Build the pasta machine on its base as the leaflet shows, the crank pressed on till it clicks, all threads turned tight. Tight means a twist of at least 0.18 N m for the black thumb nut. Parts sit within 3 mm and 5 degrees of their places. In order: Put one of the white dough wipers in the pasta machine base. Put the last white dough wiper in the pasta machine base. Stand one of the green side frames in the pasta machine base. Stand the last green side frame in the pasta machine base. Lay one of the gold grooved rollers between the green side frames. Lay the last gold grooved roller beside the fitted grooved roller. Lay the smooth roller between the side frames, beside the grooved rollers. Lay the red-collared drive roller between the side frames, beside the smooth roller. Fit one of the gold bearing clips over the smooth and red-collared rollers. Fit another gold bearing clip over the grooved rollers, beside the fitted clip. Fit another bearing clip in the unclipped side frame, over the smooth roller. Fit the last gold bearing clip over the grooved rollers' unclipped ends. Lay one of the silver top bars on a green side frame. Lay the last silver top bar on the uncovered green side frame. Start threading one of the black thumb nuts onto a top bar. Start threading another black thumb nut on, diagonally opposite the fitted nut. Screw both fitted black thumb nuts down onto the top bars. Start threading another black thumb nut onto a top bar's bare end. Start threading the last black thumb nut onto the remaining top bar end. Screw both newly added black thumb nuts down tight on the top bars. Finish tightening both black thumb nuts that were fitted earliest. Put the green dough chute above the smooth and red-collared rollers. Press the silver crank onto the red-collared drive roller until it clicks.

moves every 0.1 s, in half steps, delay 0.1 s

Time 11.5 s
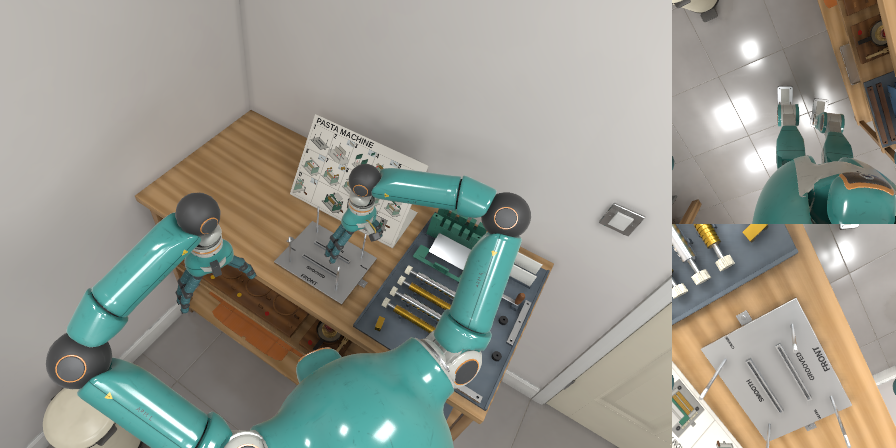C551 R526741430501600499414500449126t500425646i512574647m488574647e594673401 L451710376499600500586501551126t500575645i512426647m488426647e407687327

B522510500
B513506500
hold
hold
hold
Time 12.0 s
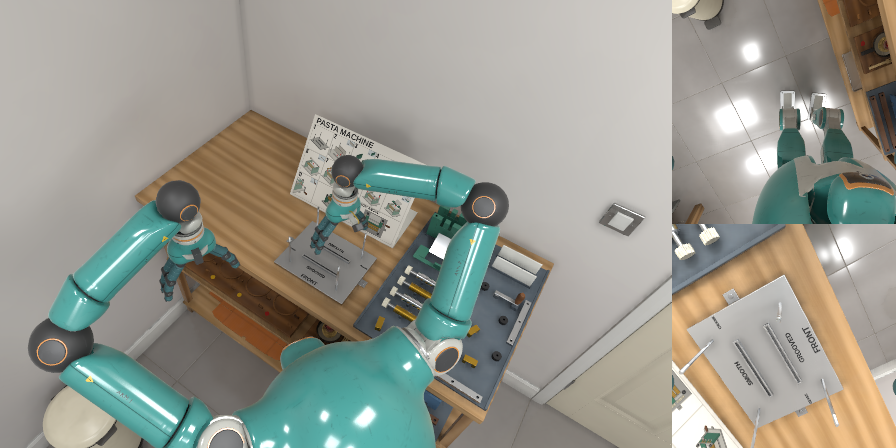C551 R520741434500600499414500449126t500425646i512574647m488574647e589673405 L445710380499600500586501551126t500575645i512426647m488426647e401687331

hold
hold
hold
hold
hold
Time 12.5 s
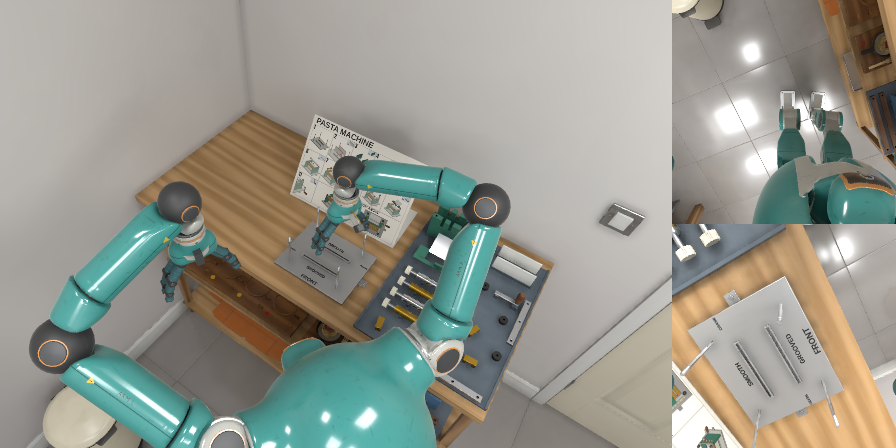C551 R520741434500600499414500449126t500425646i512574647m488574647e589673405 L445710380499600500586501551126t500575645i512426647m488426647e401687331

E496499
E476495
E446488
E419482
E409480
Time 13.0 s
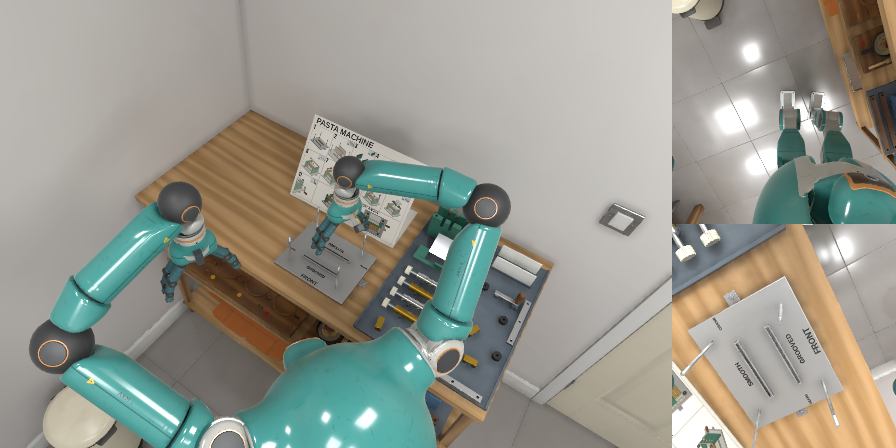C551 R520741434500600499414500449126t500425646i512574647m488574647e589673405 L445710380499600500586501551126t500575645i512426647m488426647e401687331

E421483
hold
hold
hold
hold
